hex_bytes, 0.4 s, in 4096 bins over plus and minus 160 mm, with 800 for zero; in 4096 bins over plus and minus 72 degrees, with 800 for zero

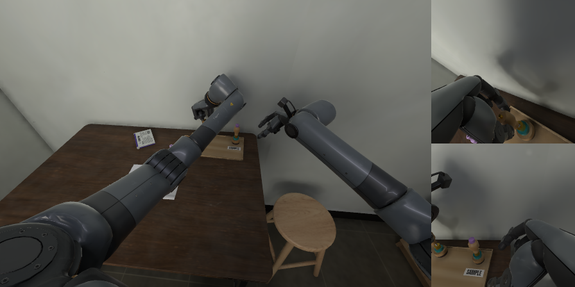R 179 410 541, -61 78 14, 32 8 94, 31, tips 17 13 124, 26 79 125, 6 44 75, -13 40 67. L -49 448 658, 0 100 0, 80 0 -60, 9, tips 16 -28 123, 25 -63 125, 6 -45 63, -14 -43 56. Base. Head 21 41. Camera 553, 0 66 75, 100 0 0

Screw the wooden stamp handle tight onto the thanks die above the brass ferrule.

800800800800800800AB280080080080080080080080080080080080082A7F9814800800800FFF800800800800800800800800800800800800800800800800800
